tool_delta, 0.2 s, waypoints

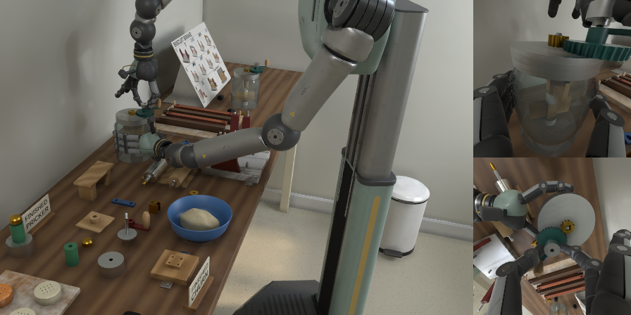R -260 597 1470, -1 100 1, -83 -1 55, 22, tips 0 -21 145, 23 98 133, 0 19 146, -23 102 130. L -294 706 1455, -68 9 72, 73 -1 69, 114, tips 0 67 146, 23 -64 147, 0 -65 147, -23 -65 147. Base. Camera 792, 3 47 88, 100 -6 0

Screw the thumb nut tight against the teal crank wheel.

R500499501500500532483t500519491i500495504m500473486r500494505 L500500500500500500485t500475504i500516503m500512502r500511502 B500500500
